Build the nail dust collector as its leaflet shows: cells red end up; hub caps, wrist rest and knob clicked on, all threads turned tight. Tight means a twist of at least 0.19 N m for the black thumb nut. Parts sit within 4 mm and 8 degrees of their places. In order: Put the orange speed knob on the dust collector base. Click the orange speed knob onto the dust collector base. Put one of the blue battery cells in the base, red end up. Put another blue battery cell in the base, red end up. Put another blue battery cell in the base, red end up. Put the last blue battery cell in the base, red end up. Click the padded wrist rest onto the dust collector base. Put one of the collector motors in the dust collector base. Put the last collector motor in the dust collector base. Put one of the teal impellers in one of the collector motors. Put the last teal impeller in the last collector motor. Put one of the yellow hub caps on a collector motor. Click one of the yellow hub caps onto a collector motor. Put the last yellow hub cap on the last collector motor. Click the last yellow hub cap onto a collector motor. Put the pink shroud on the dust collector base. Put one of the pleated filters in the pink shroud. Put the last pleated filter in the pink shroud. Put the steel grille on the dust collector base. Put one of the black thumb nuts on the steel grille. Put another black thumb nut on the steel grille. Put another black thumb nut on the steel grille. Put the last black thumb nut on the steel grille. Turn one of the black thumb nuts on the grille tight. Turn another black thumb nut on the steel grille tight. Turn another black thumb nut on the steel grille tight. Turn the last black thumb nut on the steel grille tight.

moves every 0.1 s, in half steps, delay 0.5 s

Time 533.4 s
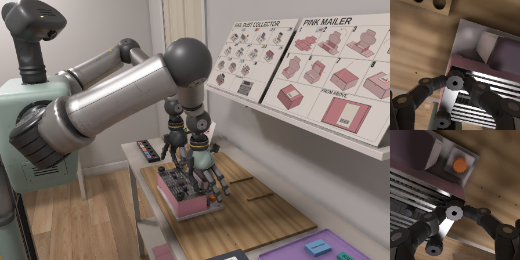C519 R499633470500600500579500439018t500481644i523585642m500516646r477585642e494523405 L478633520500600501556500417018t500519644i523412641m500483646r477413641e430526566

Li500502501r500502501
Li500504502
hold
hold
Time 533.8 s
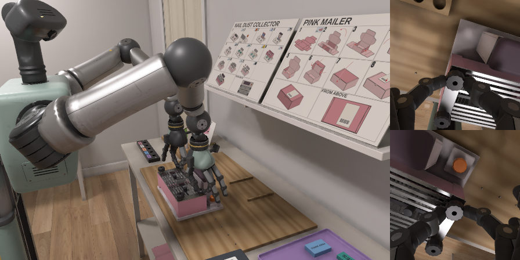C519 R499633470500600500580500440018t500481644i523578645m500516646r477579645e494523405 L478633520500600501556500417018t500519644i523415642m500483646r477420644e430526566

R498496499500514500500 L498494499498514499500
R498496499500530500500 L498494499498530499500i500502501
R498496499500552500500 L500496500500548500500e501486491
R498496499500570500500 L500496500500564500500
R498496499500578500500 L498494499500570500500
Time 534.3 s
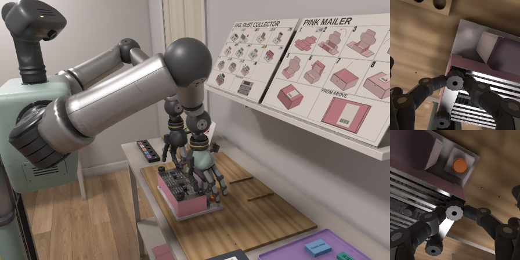C519 R499632470500600500580500440018t500481644i523578645m500516646r477579645e494523405 L478633520500600501556500417018t500519644i523419644m500483646r477422645e430526566

R498496499500574500500 L500494500500566500500
R498496499502548501500 L500496500500544500500
hold
R498496499500504500500
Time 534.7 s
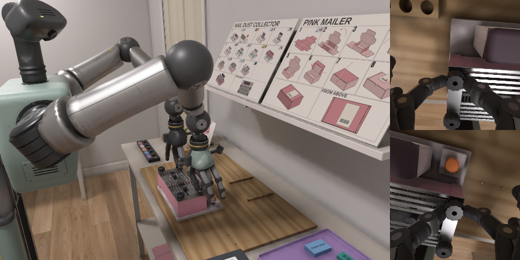C519 R499632470500600500553500415018t500481644i523578645m500516646r477579645e495525404 L478633520500600500525500403018t500519644i523420645m500483646r477422645e430524565

hold
hold
hold
hold
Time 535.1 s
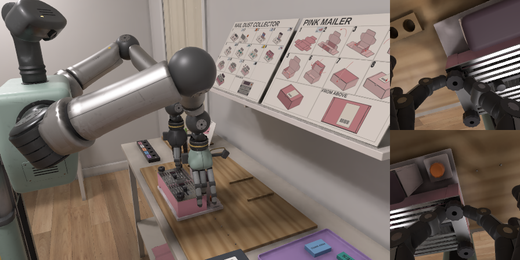C519 R499633470500600500521500402018t500481644i523578645m500516646r477579645e496527403 L478633520500600500494500400018t500519644i523420645m500483646r477422645e430522564

R501496498
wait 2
R501494498500516500500 L498496499500516500500
R500494500500528500500 L498496499500528500500
R500496500500532500500 L500496500498530499500
R501496498503530499500e499500497 L498494499498524499500
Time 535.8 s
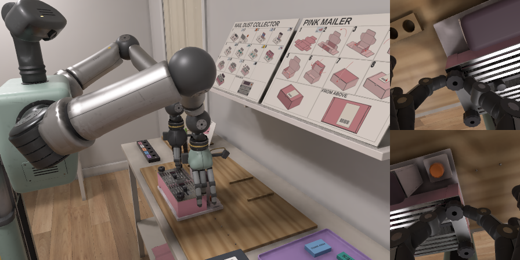C519 R499633470500600500521500402018t500481644i523578645m500516646r477579645e496527403 L478633520500600500494500400018t500519644i523420645m500483646r477422645e430522564

R501494498503520499500 L498494499501514498500
hold
hold
hold
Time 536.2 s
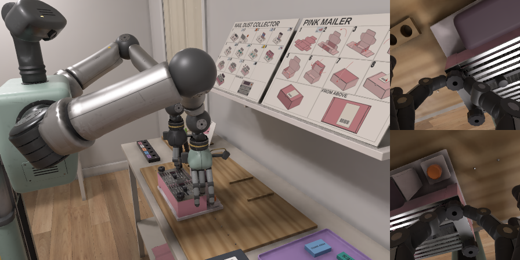C519 R499633470500600499507499400018t500481644i523578645m500516646r477579645e496528404 L478633520500600500480500402018t500519644i523420645m500483646r477422645e430522563

hold
R498498499500500500500
hold
hold
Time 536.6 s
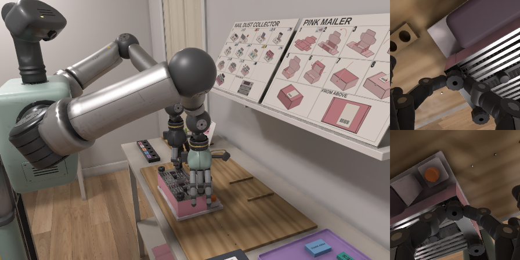C519 R499632470500600500499500400018t500481644i523578645m500516646r477579645e496528403 L478632520500600501475501403018t500519644i523420645m500483646r477422645e430521563

hold
R498498499500500500500
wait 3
Rt500525488m500464479r500499500 Lt500476489m500537479
Rt500508498m500488496 Lt500493498m500512496
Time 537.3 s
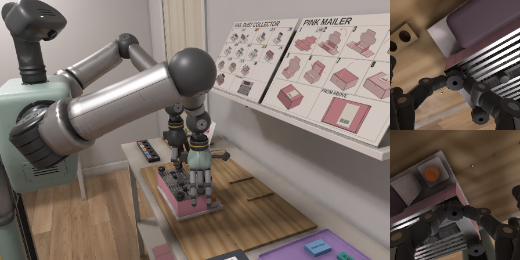C519 R499633470500600500500500400018t500481644i523578645m500516646r477579645e496528403 L478632520500600501475501403018t500519644i523420645m500483646r477422645e430521563

Rt500499500m500500501r500501500 Lt500501500m500500501
Rm500501500r500501500 Lm500499500
Rt500499500 Lt500500499
Rm500500499 Lt500500499m500500499
Rt500497499i500502499m500503499r500501499 Lt500503500m500498499
Rt500493500i500510495m500508500r500509495 Lt500507500i500491495m500494499r500491495
Rt500492500i500517491m500508500r500514492 Lt500508500i500486492m500493499r500486492
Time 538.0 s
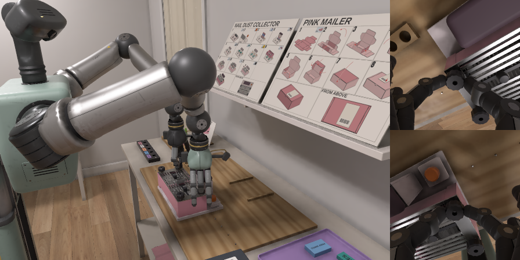C519 R499632470500600500501500400022t500479645i523578645m500518647r477579645e496527403 L478632520500600500475501403022t500521645i523420645m500481647r477422645e429521563

Rt500495500m500505500r500514492 Lt500505501i500486492m500495500r500484491
Rt500498500i500515490r500513491 Lt500502500i500488492m500498500r500485490
Ri500510492r500511492 Li500492494r500488491
Rt500501500r500508493 Lt500499500i500492493r500494495
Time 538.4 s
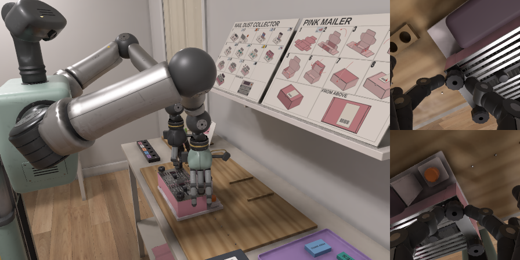C519 R499633470500600500500500400027t500476644i523580644m500521646r477581644e496528403 L478632520500600500474500403027t500523644i523419644m500478647r477421645e429521563

Ri500504496 Li500496496r500494494
Rr500503498 Li500496496r500496496
Lr500496496
Li500498498r500498498
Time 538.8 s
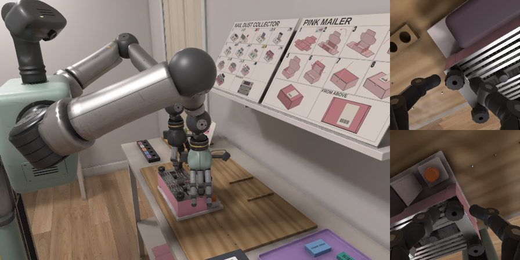C519 R499633470500600500500500400037t500472645i523598633m500526646r477597634e496528403 L478632520500600500474500403037t500528645i523403635m500474646r477403634e429521563

R498492499500502500500 L498494499i500495496
R498484499500504500500 L498488499i500498498
R498470499 L498470499
R494462499501498498500 L496458500500494500500i500496496r500498498
R476466490501488498500 L492464498500468500500i500497498
